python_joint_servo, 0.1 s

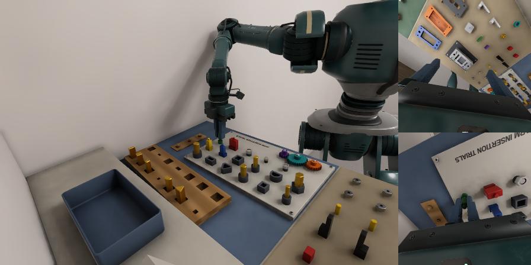R joints 76 129 -102 134 -100 67 43, 152 -470 48, 0 0 -100, 59 81 0, 12. L joints 107 21 -90 74 -76 100 -126, 523 98 270, 0 0 -100, 0 -100 0, 110. Torso joints 410. Base. Camera 853 -295 420, -84 -31 -44, -30 95 -8
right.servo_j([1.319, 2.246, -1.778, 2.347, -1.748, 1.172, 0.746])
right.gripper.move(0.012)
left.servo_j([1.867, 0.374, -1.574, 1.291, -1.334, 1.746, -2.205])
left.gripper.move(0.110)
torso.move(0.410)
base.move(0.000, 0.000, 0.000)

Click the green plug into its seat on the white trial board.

right.servo_j([1.316, 2.236, -1.798, 2.339, -1.762, 1.155, 0.752])
right.gripper.move(0.007)
left.servo_j([1.867, 0.372, -1.574, 1.288, -1.334, 1.746, -2.206])
